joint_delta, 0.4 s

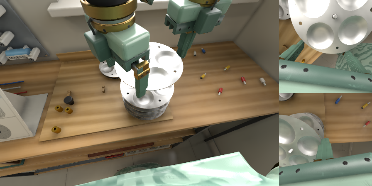R joints 123 43 -85 117 -111 125 23, 418 -169 240, 1 -1 -100, 17 -99 1, 0. L joints 143 12 -101 111 153 -90 57, 364 -7 238, 2 -2 -100, -87 -49 -1, 110. Torso joints 238. Base. Camera 179 -12 438, 54 -9 -84, -17 -99 0

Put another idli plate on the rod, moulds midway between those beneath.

R496499509504509495508501 L498500507501493508497500 B500500500
